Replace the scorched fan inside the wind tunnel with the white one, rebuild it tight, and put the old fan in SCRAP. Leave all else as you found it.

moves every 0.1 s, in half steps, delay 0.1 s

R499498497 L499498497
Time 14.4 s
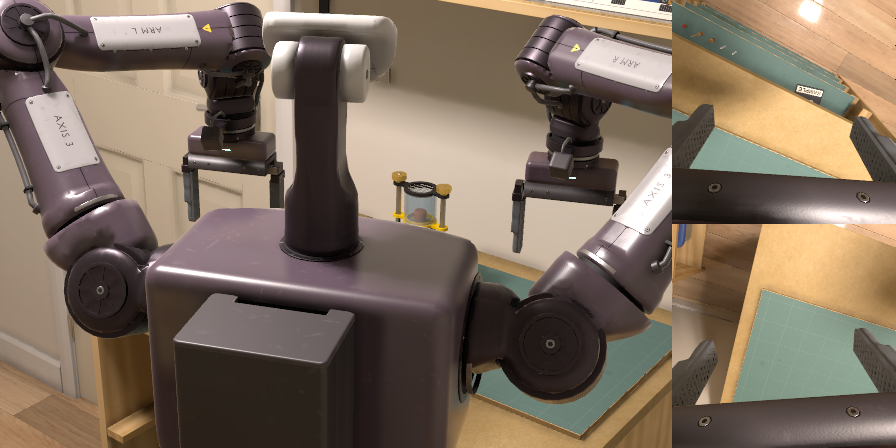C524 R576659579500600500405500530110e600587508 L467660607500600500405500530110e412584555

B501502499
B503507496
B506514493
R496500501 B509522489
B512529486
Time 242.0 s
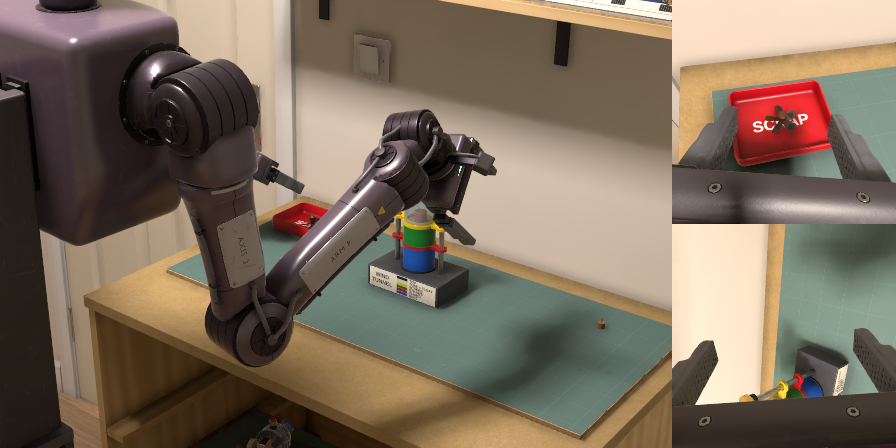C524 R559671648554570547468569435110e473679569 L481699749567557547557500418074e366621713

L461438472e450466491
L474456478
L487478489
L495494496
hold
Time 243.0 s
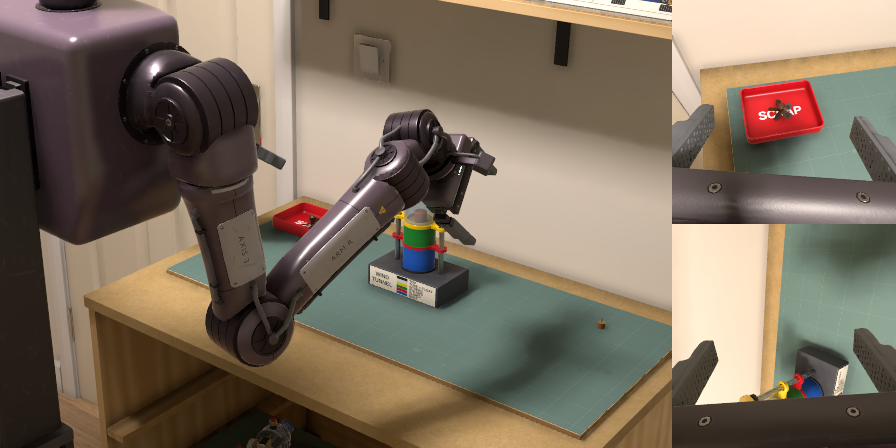C524 R559671648554570547468569435110e474679569 L472685742567557546557500418110e353614710

hold
hold
hold
hold
hold
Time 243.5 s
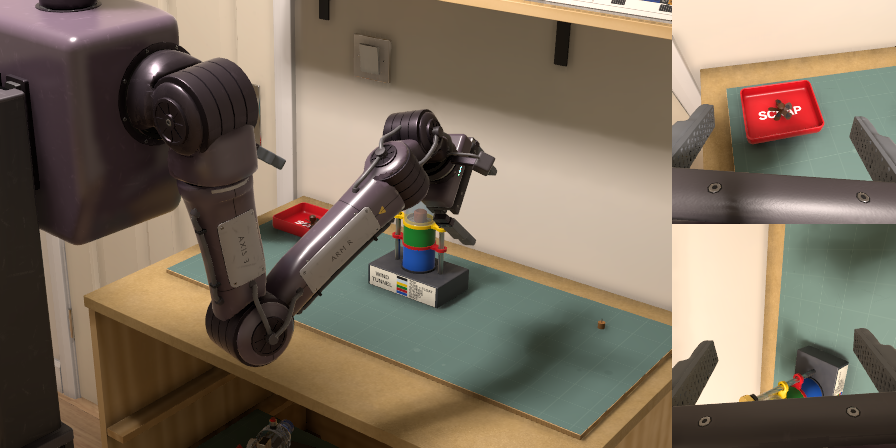C524 R559671648554570547468569435110e474679569 L472685743567557546557500418110e353614710

done
